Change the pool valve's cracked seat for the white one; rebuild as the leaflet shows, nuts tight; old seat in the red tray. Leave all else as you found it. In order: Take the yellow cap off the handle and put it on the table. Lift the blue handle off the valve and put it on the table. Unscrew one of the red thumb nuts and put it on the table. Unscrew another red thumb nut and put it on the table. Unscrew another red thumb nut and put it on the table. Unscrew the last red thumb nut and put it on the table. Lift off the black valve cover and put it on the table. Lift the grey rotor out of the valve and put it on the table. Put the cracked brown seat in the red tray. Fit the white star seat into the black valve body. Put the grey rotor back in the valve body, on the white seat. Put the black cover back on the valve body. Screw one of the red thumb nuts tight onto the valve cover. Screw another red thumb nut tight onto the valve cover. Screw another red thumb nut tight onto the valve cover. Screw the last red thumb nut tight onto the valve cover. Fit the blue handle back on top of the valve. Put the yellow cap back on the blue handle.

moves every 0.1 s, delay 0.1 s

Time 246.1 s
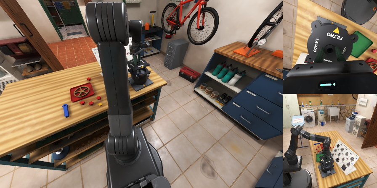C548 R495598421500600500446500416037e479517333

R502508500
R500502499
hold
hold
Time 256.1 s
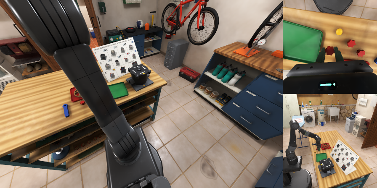C548 R427630373500600500436500424030e459511310

R544471519500462499500
R546473520500461499500
R547475520500461499500
R547476520500462500500
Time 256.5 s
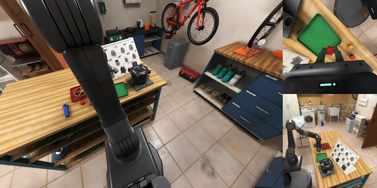C548 R447618381500600500488500401030e468509307

R548477520501462500500
R548478521501462499500
R548479521500462499500
R549481521500461499500
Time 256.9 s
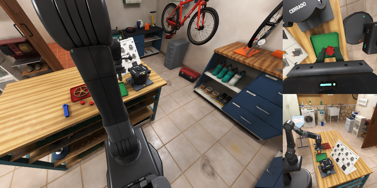C548 R467608390499600500544500410030e473509308

R550483521501461499500
R549486521501462499500
R546490520500465499500
R531501513500476499500
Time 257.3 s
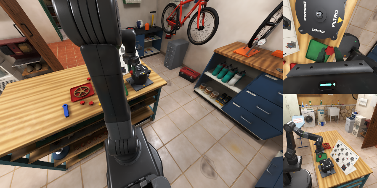C548 R488602399500600500585500448030e478510314

R515510506500487500500
R504509501
hold
R500499499501500499500
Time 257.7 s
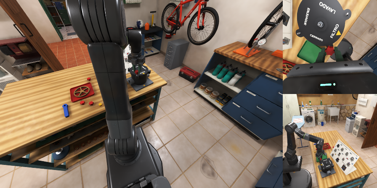C548 R492605401500600500591500458030e478511317

R500499499
R499499499500500500500
hold
R500500499
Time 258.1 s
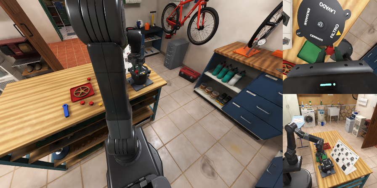C548 R492605401500600500591500458030e478511316

R500501499
R499502499
R499504499
R499505499
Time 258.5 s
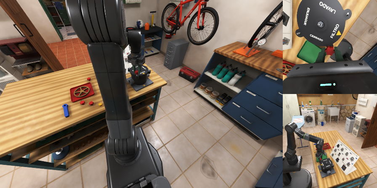C548 R492606401500600500591500458030e478511317

R500506499
R500506499
R500504499
hold
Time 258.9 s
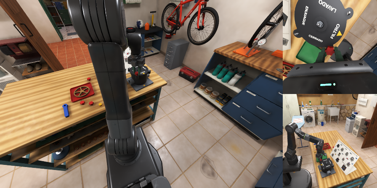C548 R492608401500600500591500458030e478511318

R500500499
hold
R500500499500504500500
R500500499500524500500
R500500499500546500500
R500500499500556500500
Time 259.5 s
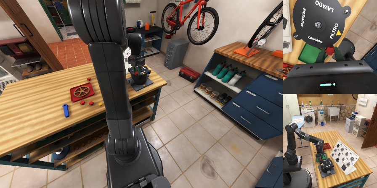C548 R492608401500600500570500429030e478511318

R500500499500558500500
R500500499500559500500
R500500499500559500500
R500500500500559500500
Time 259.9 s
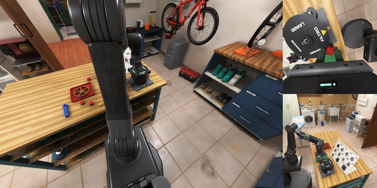C548 R492608401500600500501500400030e478511318

R499500500500558500500
R500500500500558500500
R500500500500559500500
R500500500500559500500
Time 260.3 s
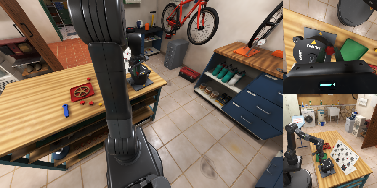C548 R492608401500600500423500436030e478511318

R500500500500558500500
R500500500500558500500
R500500500500559500500
R500500500500559500500
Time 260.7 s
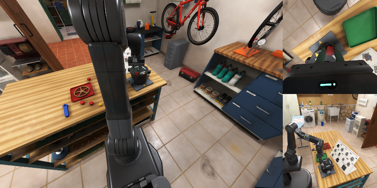C548 R492608401500600500402500518030e478511318

R500500500500558500500
R500500500500558500500
R501500500500559500500
R501501500500559500500
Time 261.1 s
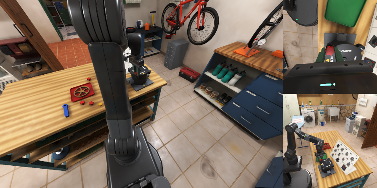C548 R492608401500600500462500592030e478511318

R501501500500558500500
R501501500500558500500
R501501500500559500500
R501501500500559500500
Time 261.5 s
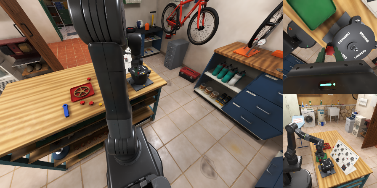C548 R492609401500600500547500588030e478511318

R501501499500554500512
R501501499500534500500
hold
R500501499500502500500
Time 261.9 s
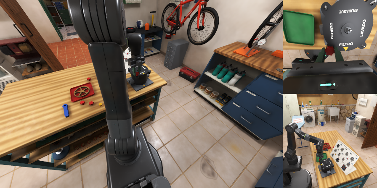C548 R492609401500600500585500553030e478511318

hold
R500499499
hold
hold
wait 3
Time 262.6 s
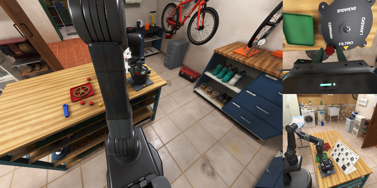C548 R492609401500600500585500553042e478511318

R499500499
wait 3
R500499499500476500500
R500499499500451500500
R500499499500443500500
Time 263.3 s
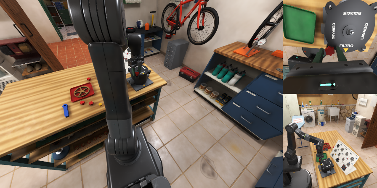C548 R492609401500600500561500579042e478511318

R499499499500443500500
R499499499500442500500
R500499499500442500500
R500499499500442500500
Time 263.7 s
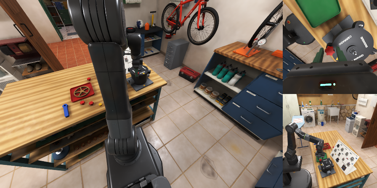C548 R492609401500600500479500598042e478511318

R500500499500442500500
R500500499500442500500
R500499499500442500500
R500499499500443500500
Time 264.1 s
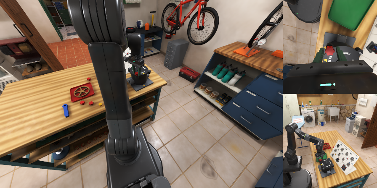C548 R492609401500600500411500546042e478511318

R500499499500443500500
R500500499500442500500
R499499499500442500500
R499499499500442500500
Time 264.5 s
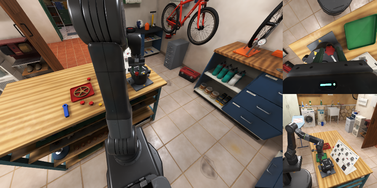C548 R492609401500600500407500462042e478511318

R500499499500442500500
R500500499500442500500
R500500499500443500500
R500499499500443500500
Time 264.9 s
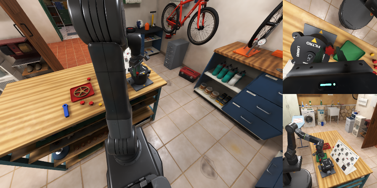C548 R492609401500600500469500405042e478511318

R500499499500442500500
R500499499501442500500
R500499499501442500500
R500499499500442500500
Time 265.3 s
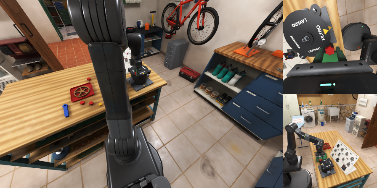C548 R492608401500600500553500416042e478511318

R499500499500447500460
R499500499500467500460
R500499499500488500460
hold
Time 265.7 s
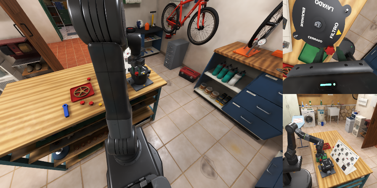C548 R492608401500600500588500453030e478511318

R500499499500500500467
hold
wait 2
R500499499500524500500
R500500499500549500500
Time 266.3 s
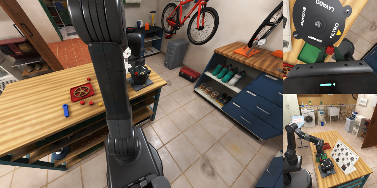C548 R492608401500600500581500441030e478511318

R500500499500557500500
R500500499500558500500
R500500499500558500500
R500500499500558500500
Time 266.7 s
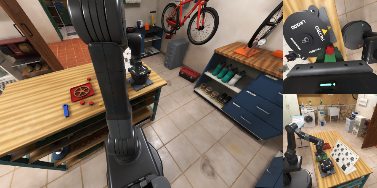C548 R492609401500600500507500400030e478511318

R500500499500558500500
R500500499500558500500
R500500499500558500500
R500500498500557500500
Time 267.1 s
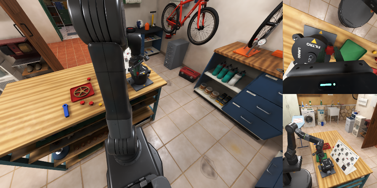C548 R492609401500600500428500431030e478511318

R500500498500557500500
R500500498500558500500
R499500498500558500500
R499500498500558500500
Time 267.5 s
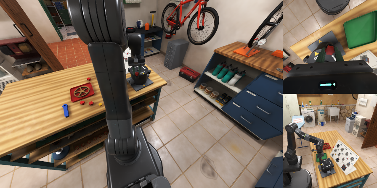C548 R492609401500600500401500510030e478511318

R499500498500558500500
R499500498500558500500
R499500498500558500500
R499500498500558500500
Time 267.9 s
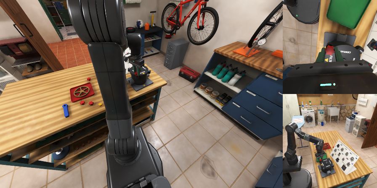C548 R492609401500600500444500583030e478511318

R499500498500558501500
R499500499500558501500
R499500499500558500500
R499500499500558500500
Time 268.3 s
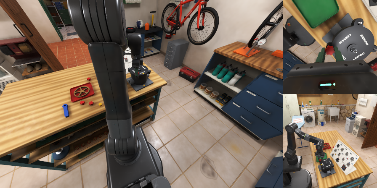C548 R492609401500600500528500596030e478511318

R499500499500557500500
R499500499500553500512
R499500499500534500500
hold
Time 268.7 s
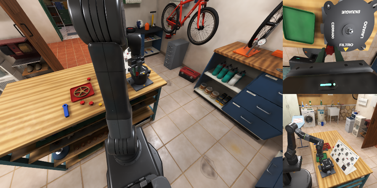C548 R492609401500600500584500554031e478511318

R499500499500502500500
hold
hold
R500499499501475500500
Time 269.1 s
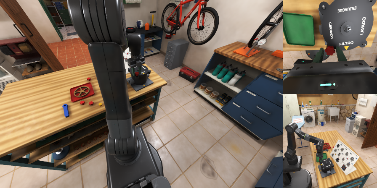C548 R492609401500600500585500552042e478511318

R500499499501451500500
R500499499500443500500
R500500499500443500500
R500500499500442500500
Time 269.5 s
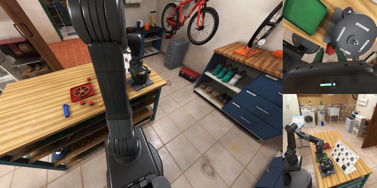C548 R492609401500600500522500597042e478511318

R500499499500442500500
R499499500500442500500
R499499499500442500500
R500500499500443500500
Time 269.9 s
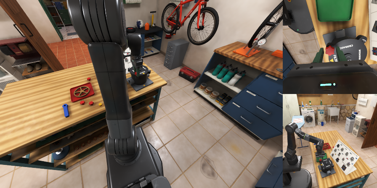C548 R492609401500600500439500580042e478511318

R500500499500443500500
R500499499500442500500
R500499499500442500500
R500499499500442500500
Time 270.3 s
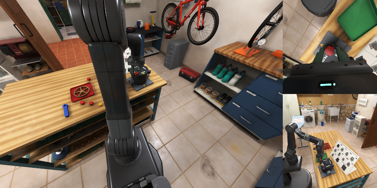C548 R492609401499600500400500505042e478511318

R500500499500442499500
R500499499501442499500
R499499499500443500500
R500499499500443500500
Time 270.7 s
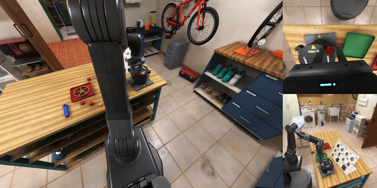C548 R492609401500600500440500420042e478511318

R500500500500442500500
R500500499500442500500
R499500499500442500500
R500499499500442500500
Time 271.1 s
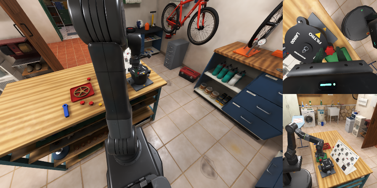C548 R492609401500600500523500403042e478511318

R500499499500443500500
R500499499500443500500
R499499499501446500460
R500499499501466500460
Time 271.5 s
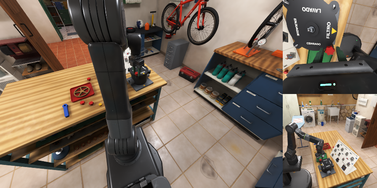C548 R492609401500600500583500444042e478511318

R500500499500488500460
R500500499500498500465
hold
hold
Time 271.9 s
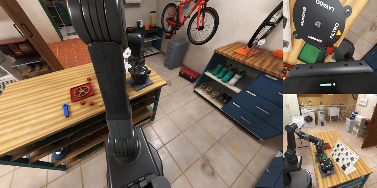C548 R492609401500600500588500453030e478511318

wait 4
R500500499500525500500
R500500499500549500500
R500500499500557500500
R500500499500558500500
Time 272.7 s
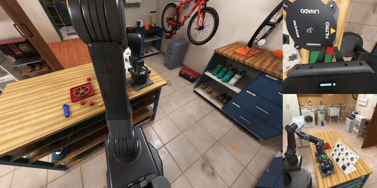C548 R492609401500600500549500413030e478511318

R500500499500558500500
R500500499500558500500
R500500499500558500500
R500500499500558500500
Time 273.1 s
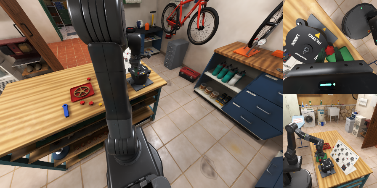C548 R492609401500600500464500407030e478511318

R500500499500557500500
R500500498500557500500
R500500498500558500500
R500500498500558500500
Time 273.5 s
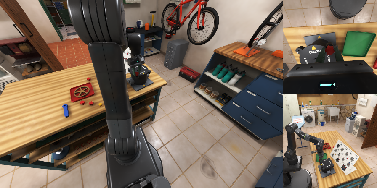C548 R492609401500600500405500467030e478511318

R499500498500558500500
R499500498500558500500
R499500498500558500500
R499500498500558500500
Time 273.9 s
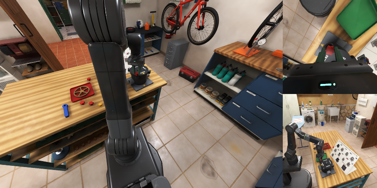C548 R492609401500600500414500552030e478511318

R499500498501558500500
R499500498501558500500
R499500498500558500500
R499500499500558500500
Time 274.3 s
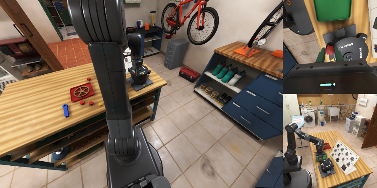C548 R492609401500600500485500599030e478511318

R499500499501558500500
R499500499501558500500
R499500499501557500500
R499500499500553500512
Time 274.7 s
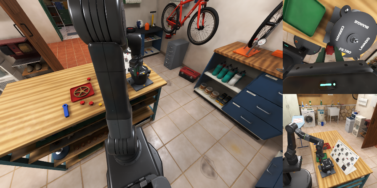C548 R492609401500600500566500575030e478511318

R499500499500534500500
hold
R499500499501502500500
hold
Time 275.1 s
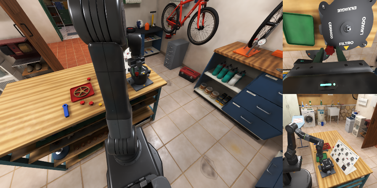C548 R492609401500600500585500552042e478511318

hold
hold
hold
R500500499500476500500
R500500499500451500500
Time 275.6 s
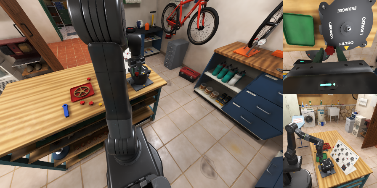C548 R492609401500600500577500564042e478511318

R500500500500443500500
R500499500500443500500
R500499499500442500500
R500499499500442500500
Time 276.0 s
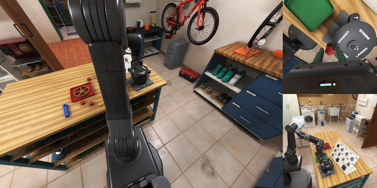C548 R492609401500600500501500600042e478511318

R499499499500442500500
R499500499500442500500
R500500499500442500500
R500499499501442500500
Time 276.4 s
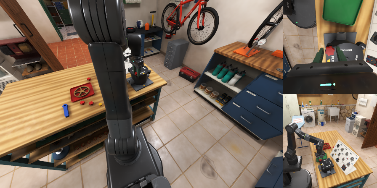C548 R492609401500600500417500556042e478511318

R500499499501443500500
R500499499500443500500
R500500499500442499500
R500500499500442499500
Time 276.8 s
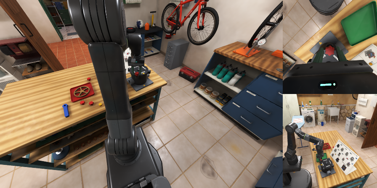C548 R492609401500600500404500473042e478511318

R500499499500442500500
R500499500500442500500
R500500499500443500500
R499500499500443500500
